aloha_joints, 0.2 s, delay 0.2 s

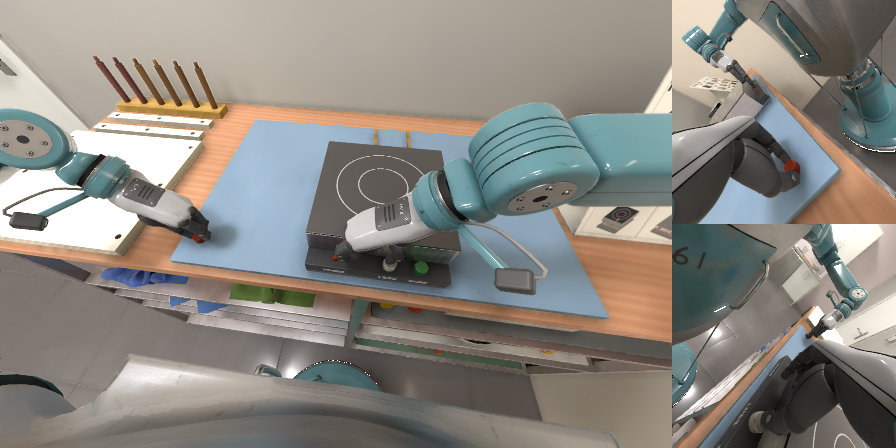R joints 106 38 -90 136 87 -53 4, 330 -20 74, 11 0 -99, -8 100 -1, 35, tips 14 12 124, 15 80 125, 6 43 74. L joints 120 91 -114 125 118 -63 -68, 359 304 29, 11 -1 -99, 3 100 0, 6, tips 15 -33 124, 15 -63 125, 6 -45 63. Torso joints 239. Base. Camera 167 9 392, 57 7 -82, 13 -99 0
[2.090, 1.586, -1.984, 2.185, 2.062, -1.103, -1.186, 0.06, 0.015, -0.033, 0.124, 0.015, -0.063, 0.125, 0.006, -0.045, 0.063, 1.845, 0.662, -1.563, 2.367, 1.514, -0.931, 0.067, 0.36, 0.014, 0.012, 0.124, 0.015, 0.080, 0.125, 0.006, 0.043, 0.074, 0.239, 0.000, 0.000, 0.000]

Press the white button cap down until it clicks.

[2.090, 1.580, -1.984, 2.180, 2.064, -1.103, -1.186, 0.00, 0.016, -0.047, 0.120, 0.018, -0.048, 0.120, 0.006, -0.045, 0.063, 1.808, 0.672, -1.589, 2.367, 1.468, -0.914, 0.054, 0.34, 0.015, 0.014, 0.124, 0.015, 0.080, 0.125, 0.006, 0.043, 0.074, 0.238, 0.000, 0.000, 0.000]
